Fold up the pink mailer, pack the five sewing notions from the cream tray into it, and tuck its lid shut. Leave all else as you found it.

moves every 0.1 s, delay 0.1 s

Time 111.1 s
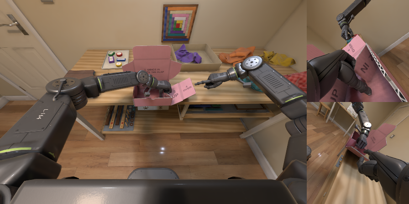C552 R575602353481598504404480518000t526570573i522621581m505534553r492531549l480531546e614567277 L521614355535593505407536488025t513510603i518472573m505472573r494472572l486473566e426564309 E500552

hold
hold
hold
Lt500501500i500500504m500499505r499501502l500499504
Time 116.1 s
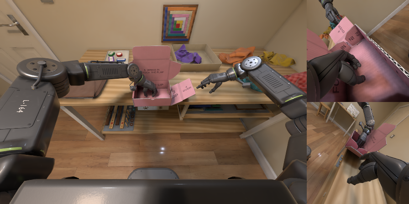C552 R575603353481598504404480518071t515502606i518593603m504578606r490571604l478561593e614566277 L493618356496600500401496488026t512480604i518442605m503440605r490441602l477439591e421548308 E500552

Rr500512498l500514494 Lm500499501
Rl500507497
R494501501500498499500t500508501i500495501m500494500r500495500l499495502 Lm500500501
R483505504500496498500t500511501i500490501m500488500r500489500l499496502e493497512 Li499496502
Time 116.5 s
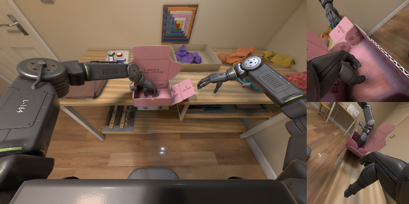C552 R575603353481598504404480518081t513490603i517589604m504589605r490589602l477585587e613566277 L493618356496600500401496488026t512480604i518442605m503440605r490441602l477439591e421548308 E500552

R472509505500494498500t500513501i500488501m500488500r500489500l500493503e489500517
R465510504500494498500t500503501i500498501m500501500r500495500l500499501e488501517
R462505502500495499500t500514501i500493501m500498500r500495500l501496502e489503514 Li500495501
R463493500500495501500t500503500i500497500m500496500r500497500
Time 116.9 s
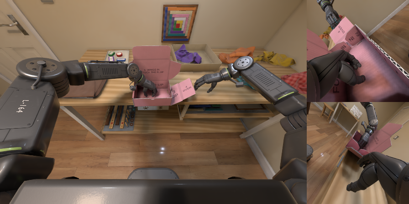C552 R566605355483598502402483512066t513501605i517580606m504579606r490578603l476579590e610566282 L493618356496600500401496488026t512480604i517443606m503440606r490441602l477439591e421547308 E500552

R464480500500495503500t500499499m500496500r500496500 Li500495500m500501500
R465468500500494504500t500497499m500497500e491489514
R464464501500494504500i500499499e490484515 Li500494500
R463466501500494503500t500510500i500497500m500497500
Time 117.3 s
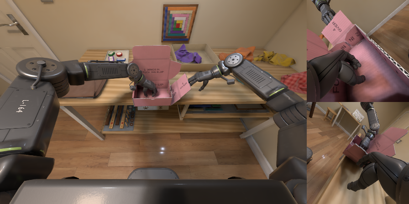C552 R554599355480598501402480506058t513504605i517575606m504575606r490574603l478574592e607563286 L493618356496600500401496489026t512480604i518443605m503441605r490441602l477439591e421547308 E500552

R459473500500494503500t501523498i500489500m500493499 Li500494501
R456481500500494503500t500499500i501500500m500500499
R453488500500495502500m500503500
R453495499 Li500494501
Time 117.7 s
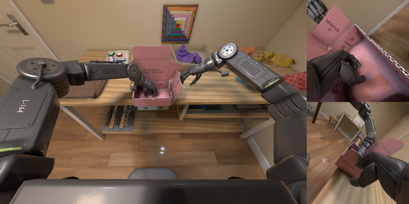C552 R541590355476597500403476499043t513515605i518570606m504570605r490574603l478574592e602562292 L493618356496600500401496489026t512480604i518442605m504441605r490441602l477439591e421547308 E500552

R454502499m500504500e482501515 Lm499501500
R458508498e484501513 Lm499502500
R464515499501500500500m499503500e485505511
R471522499501500499500i499500500 Lm500501501
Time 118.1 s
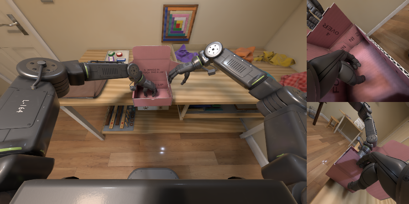C552 R526591355476597499403476497055t513506605i518572606m504574605r490574603l478574592e597562296 L493618356496600500401496489026t512480604i518442605m503441605r490441602l477439591e421547308 E500552

R479528499501500498500 Li500494502
R487531499500500497500i499503500
R493527499
R497518499
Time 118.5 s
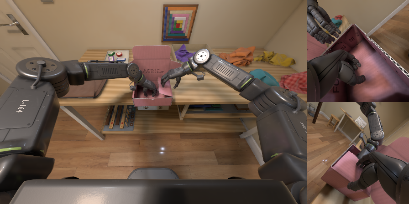C552 R520600355478598500402478497056t513506605i517573606m503575605r490574603l478574592e594566298 L493618356496600500401496488026t512480604i518442606m503442606r490441602l477439591e421547308 E500552

Lm501500500
Ri500499500m501500501
R499500500
hold
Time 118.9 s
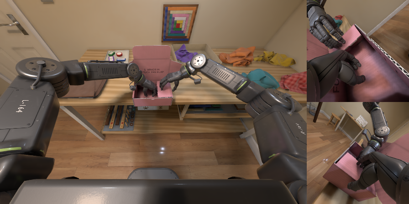C552 R519603354479598500402479497057t513506605i517574606m503575605r490574603l478574592e593567298 L493618356496600500401496488026t512480604i518442606m504442606r490441602l477439591e421547308 E500552

Rm501499500
R500501500t500501500i500498500m500498500r500498500l499499500
R499503500500498498500t500503500i500496500m500495500r500496500l499496500 Li500494500
R499506500500496497500l499497500 Lm500500499
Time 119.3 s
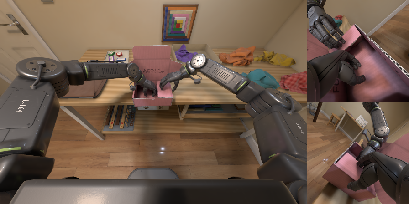C552 R519603355479598500402479497055t513506605i517573606m503575606r490573603l477573592e593567298 L493618356496600500401496488026t512480604i518441606m504442606r490441602l477439591e421547308 E500552

R499511500500496496500t500503500i501496500m500495500r499496500l500500499 Li500494500
R501517499500498496500t500503500i501496500m500495500r499495500l500502498
R502519498500499496500t500503500i500496500m500495500r500495500 Lm499500500
R503519497500500496500t500503500i500495500m500495500r500495500l499506498
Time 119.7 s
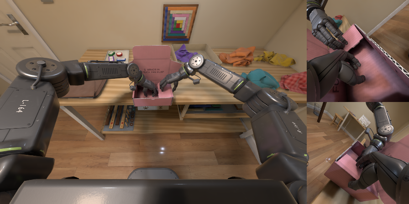C552 R519607355483599499402483494047t513509605i518568606m503570606r489567603l478569593e592568299 L493618356496600500401496488027t512480604i518441605m504442605r490441602l477439591e421547308 E500552

R503516497500500496500t500504500i500501500m500500499r500494500 Li500495502
R503513498501500495500t500504500m500502500r500494500 Lm500499501
R504511498501500495500t500504500i500502500r500499499
R504509498501500495500t500504500
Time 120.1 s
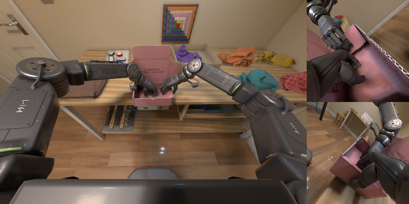C552 R521612354488599499401488493042t513513605i518568606m503569605r489562603l476575591e592569298 L493618356496600500401496488027t512480604i518441605m503441605r490441602l477439591e421547308 E500552

R504507498500500496500t500505500
R503505499500500496500t500505500r501500500e499495502
R503504500t500505500 Li499495501
R503504502500500498500t500505500r500500501
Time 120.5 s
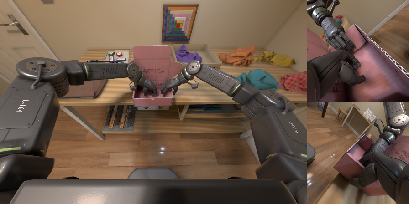C552 R522614353492600500401492493038t513518605i518568605m503569606r489564602l476575591e592568299 L493618356496600500401496488027t512480604i518441605m503441605r490441602l477439591e421547308 E500552

R503504503500500498500t500504500 Lm501500500
R503503503t500505500
R503503503r500499500
R503502502t500504500 Li500496501
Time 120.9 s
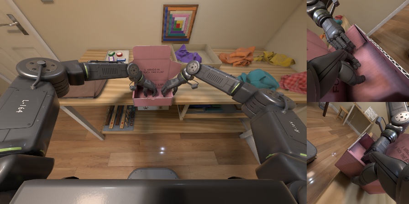C552 R523615354494600500400494493033t513524605i518569606m503569606r489566603l476575591e591568299 L493618356496600500401496488027t512480604i517441605m504441605r490441602l477439591e421547308 E500552

Rt500504500
R502500501t499504500 Lm499500500
R503499500t499504500
Rt500505500
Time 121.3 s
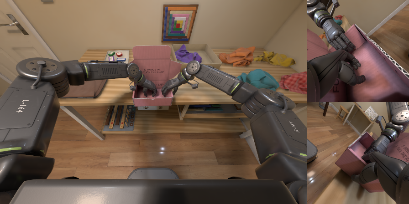C552 R524615355494600500400494493029t513528605i518569606m503569606r490567603l476575591e591568299 L493618356496600500401496488026t512480604i517441605m504441605r490441602l477439591e421547308 E500552

R503498500t501511495i500493499m500496499l500498501 Li500496501
Rt503523489i500486498m501492498r500496499l500497501
R502497500t504530482i499480496m501489497r500494499
R501497500t503527485r500493499
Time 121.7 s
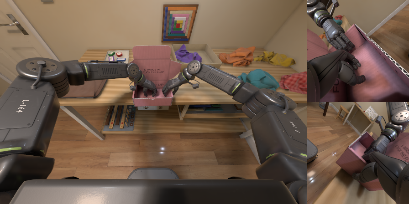C552 R524615355494600500400494493021t513534603i518567605m503567605r489566602l476573592e592568299 L493618356496600500401496489026t512480604i518442605m503441605r490441602l477439591e421547308 E500552

R501496500i499481496
R501496500m500491498r501493499
Rt504526485r501493499 Lm501500500
Ri500485496m500493499 Li500495501
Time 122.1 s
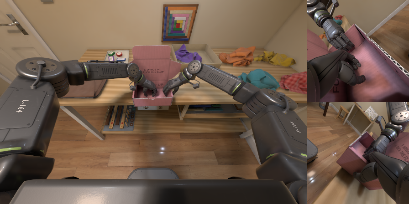C552 R525615355494600500400494493012t513537602i517562605m504562604r490562602l476572592e592568298 L493618356496600500401496488026t512480604i518442605m503442605r490441602l477439591e421547308 E500552

Rt504525486i500486497r500494499 L499506498
Ri500487497
Rt503524486i500488497m500496499r500495499
Ri500488497m500495499r500497499 Li500492501
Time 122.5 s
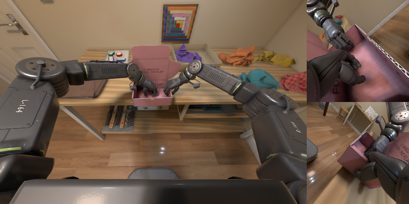C552 R525615355495600500400495493004t513541601i517557604m504558604r490558602l476572592e592568298 L493618356496600500401496488025t512480604i518443605m504442605r490441602l477439591e421547308 E500552

Lm499499500
Rt503524486i499487496r500497499 Li500492502
Li501491502m499498501
Rm500495498
R498498499499500500500t502518491i500491498m500497499r500498500
R498500499496500501500t501514494i500493499m500498500 Li501490502
R498503499494499502500t500510496i500495499m500499500r500499500l500501500
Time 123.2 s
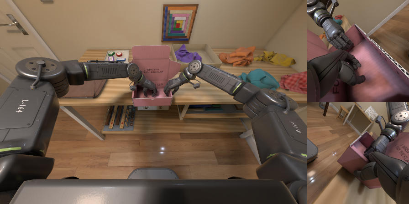C552 R525615355495600499400495493005t513540603i517557605m503557604r490557602l476572592e591568298 L493618356496600500401496488026t512480604i518443605m503441605r490441602l477439591e421547308 E500552

R498505499493499503500t500508497i500497499
R498507499492498503500t500507497i500498499m500500499 Li500490501
R498509499492499502500t500505498i500499500m500501500l501501500
R498511499492499502500
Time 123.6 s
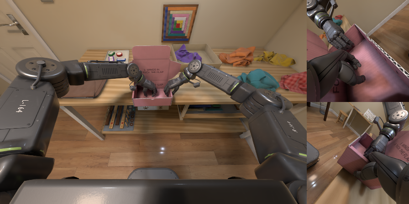C552 R525616355491599491401491492006t512539603i517557605m503557604r490557602l476573592e588569300 L493618356496600500401496488026t512480604i518442605m503441605r490441602l477439591e421547308 E500552

R499511499492499502500t501505498i501500500m500501501l500501500e487503507 Li501490501m501500500
R499510500493499502500t502508497
R500509500t502508497 Li501490501
Ri499500500m500501500 Li501490502
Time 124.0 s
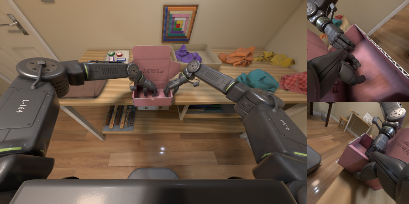C552 R525617355490598484401488491009t512536604i518557605m503559605r490556602l477575592e586569302 L493618357496600500401496488027t512480604i518441605m504440605r490441602l477439591e422547309 E500552

Ri499500500
R500508499497501500500 Lm500501501
Lm500501500
Rt501510496i500499500m500499500
R501504499t502516493i500496499m500498499r500499500 L501503499
R501501498497500500500t502518492i500495498m500497499e500496500 L501501498i501490501
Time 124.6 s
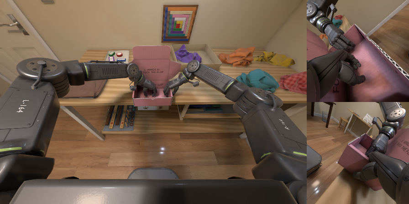C552 R525617355490598485401488491008t512537604i517556605m503559604r490556602l476575592e586569302 L493618357496600500401496488026t512480604i517442606m504442605r490441602l477439591e422547309 E500552

R501499492501497499500e507492498 L500500495500502501500
R501497486504494499500i500496499r500499500e512490496 L499499491500504501500
R501497485504494500500 L499499491
Rt502515493i500493499m500499500r500499500 L499499493
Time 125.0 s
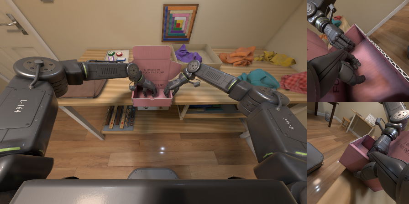C552 R525617351492599488402490485005t513540603i517558605m503557604r490555602l476575592e589566300 L493617354495600500400495491028t512480604i518437606m504442605r490441602l477439591e420546307 E500552

R499497495t501514494i500491498r500499500 L499500496500501500500i500496500
Rm500498500r500499500 Li500498500
Rr500499500 Li500500499
Rt501515493r500499500 Li500501500
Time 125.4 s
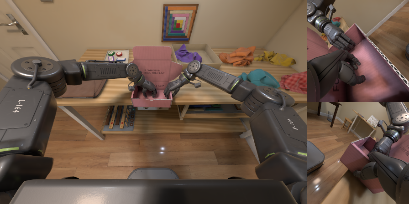C552 R525616350492599488402490484005t514540603i517558605m503557604r490554602l476575592e590566300 L492617353495600500400495492029t512480604i518436606m504442605r490441602l477439591e420546307 E500552

Li500502500
Li500503500
R500498498 Li500504500
Rt500515493i500490497m500497499r500498500 Li500505500
Li500505500
Li499506499
Li499506499
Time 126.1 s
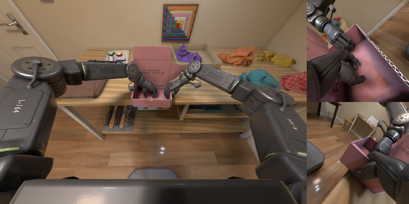C552 R525616350492599488402490484005t513540603i517558605m503556604r490554602l476575592e590566300 L493617353496600500400496492028t512480604i518439606m504442605r490441602l477439591e420546307 E500552

hold
R501499499
B501502497
B504509490
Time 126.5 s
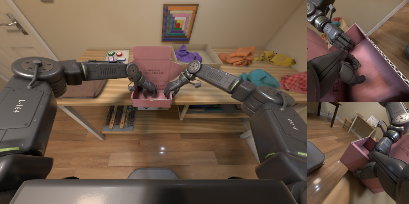C552 R525616350492599488402490484005t513540603i517558605m503556604r490553602l476575592e590566299 L493618353495600500400495492026t512480604i517443605m504442605r490441602l477439591e420546307 E500552

B508519478
B512529466
Li500499500 B516538455
B521545446
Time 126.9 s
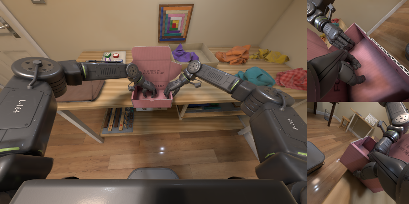C552 R525616350492599488402490484005t513540603i517558604m503556604r490554602l476575592e588566299 L492618354495600500400495492025t512480604i517444605m504442605r490441602l477439591e418547310 E500552

Li501498500 B525552437
Li501498500 B527557430
Rt499515493i500491498r500499499 Li501497500 B529561426
Lm499499500 B530563423
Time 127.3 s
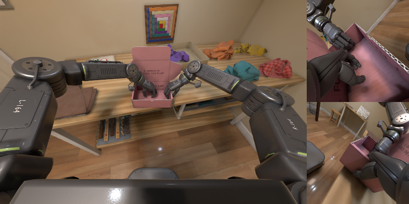C552 R525616350492599488402490484005t513540603i518558604m503556604r490554602l476575592e589566299 L492618354495600500400495492025t512480604i518443605m504442605r490441602l477439591e419547311 E500552

B531564422
B530563423
Li499498500 B529561427
Li499498501 B527557432
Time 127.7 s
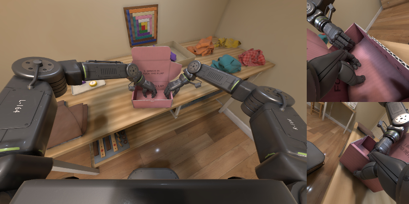C552 R526616350492599488402490484005t513539604i518557605m503556604r489554602l476575592e589566299 L493618354495600500400495492026t512480604i518442605m503441605r490441602l477439591e419546311 E500552

B524551438
B521544446
B516537456
B512528467
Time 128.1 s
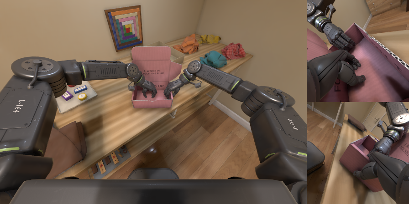C552 R526616350492599488402490484005t513539604i518557605m503556604r489554602l476575592e590566299 L493618353496600500400496492027t512480604i518441605m503441605r490441602l477439591e420546309 E500552

B508518478
R501498498 B504508490
hold
hold
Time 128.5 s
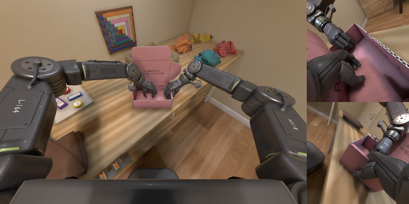C552 R526616350492599488402490484005t512539604i518557605m503556604r489554602l476575592e591566299 L493618353496600500400496492027t512480604i518441605m503441605r490441602l477439591e420546307 E500552

hold
hold
Li500499500
hold
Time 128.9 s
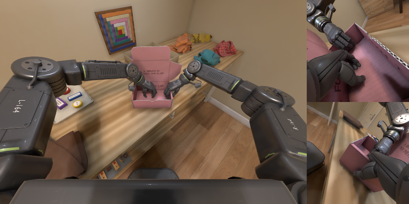C552 R525616350492599488402490484005t512539604i518557605m503556604r489554602l476575592e590566300 L492618353495600500400495492027t512480604i517441605m503441605r490441602l477439591e420546307 E500552

L500500499
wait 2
Rt500508497i500495499m500498499 Li501499500
Rt500501500i500499500m500499500r500499500
Rt500499500i500501500m500501500r500501500l500501500
Rt500499500i500502500m500502500r500502500l500502499
Rt500499499i500502500m500503500r500503500l500503499
Rt500498499i500503500m500503500r500504500l500503499
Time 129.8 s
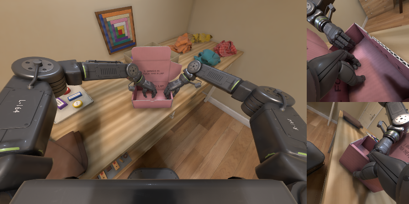C552 R525616350491599488402489484009t513537604i518559605m503558604r489556602l477575592e590566299 L492618353495600500400495492027t512480604i518441605m503441605r490441602l477439591e420546307 E500552

Rt500487499i500508500m500508500r500508500l500507497 Li499501500
R500500499t500481501i500509501m500508501r500507500l500507497
Ri500506500m500505501r500504500l500505498
Ri500501500m500501501r500499500l500502499
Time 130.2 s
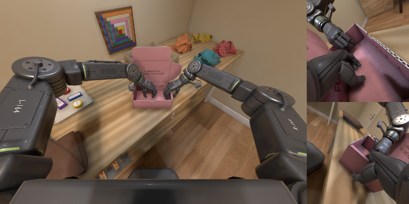C552 R525616350491599488402489484030t513524604i518568605m503566605r489563602l477581590e590566299 L492618353495600500400495492027t512480604i517441605m503441605r490441602l477439591e420546307 E500552

Rt500496500i500497500m500498500r500499500l500499501
Ri500496500m500496500r500499500l500497501
Ri500496500l500497501
Ri500496500l500497501
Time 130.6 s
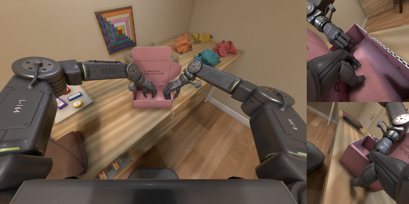C552 R525616350491599488402489484034t513518604i518565605m503563605r489562602l477579590e590566299 L492618353495600500400495492026t512480604i517442605m503441605r490441602l477439591e420546307 E500552

Rm500499500l500498501
hold
Rl499500500
Rl499499500
Rl500496500 L500498499
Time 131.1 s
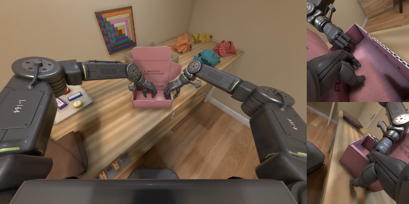C552 R525616350491599488402489484032t513517604i518562605m503562605r489562602l476574592e590566299 L492618353495600500400495492026t512480604i517442605m503441605r490441602l477439591e420546307 E500552

R499495499l500497500e498496501 L500495499e501498500
R499488499l500495500e498489501 L500488499e501491500
R500479499e498481501 L499479499e501482500
R500471498l500496500e498475501 L499470498e500475500
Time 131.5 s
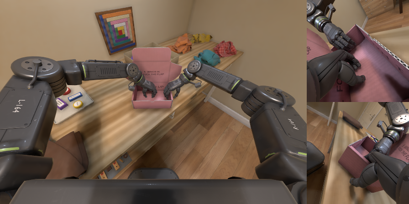C552 R525616350491599488402489484032t513517604i518562605m503562605r489562602l476569592e590566299 L492617353495600500400495492026t512480604i517442605m503441605r490441602l477439591e420546307 E500552

R500466498l500496500e499471501 L499466498e500471500
R500468498l500496500e498472501 L500468498e501473500
R500470499e498472501 L500470499e502473501
R500471499e497472501 L500471499e502474501
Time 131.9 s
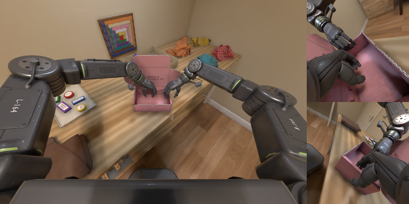C552 R525614350491599488402489484032t513517604i518562605m503562605r489562602l476564592e590565299 L492616353495600500400495492026t512480604i517442605m503441605r490441602l477439591e419546307 E500552

R499471499e497472502 L500472499e502473501
R499475499e497474502 L500476499e502476501
R499484499e496481502 L500484498e503483501
R500492499
